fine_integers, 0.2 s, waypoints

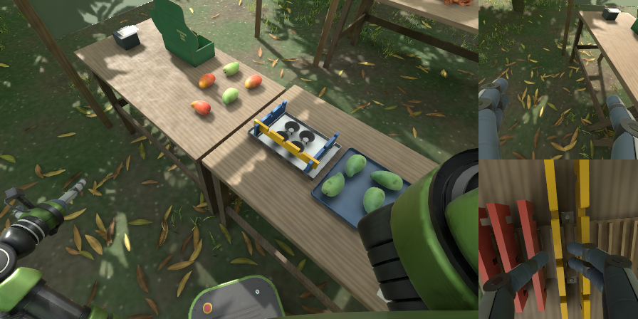R -3 -927 83, -7 -4 -100, -51 86 0, 24, tips 0 -21 146, 12 20 146, -12 20 146. L 470 384 245, 77 28 -57, 34 -94 0, 126, tips 0 75 145, 12 -74 147, -12 -74 147. Base. Head -16 57. Camera 98 -22 808, 53 -15 -84, -27 -96 0
-301,-92674,8277,8101,-29499,365,2449,0,-2135,14563,1151,2001,14628,-1151,2047,14620,47021,38388,24472,-26108,-4562,-13580,12610,0,7518,14543,1151,-7408,14653,-1152,-7408,14653,0,0,0,-2733,9916

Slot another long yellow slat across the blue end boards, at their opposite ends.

-165,-92813,8263,8109,-29497,364,2441,0,-2127,14567,1151,2011,14623,-1152,2058,14615,47028,38384,24466,-26118,-4569,-13575,12610,0,7520,14542,1151,-7410,14652,-1151,-7410,14652,0,0,-1,-2727,9916
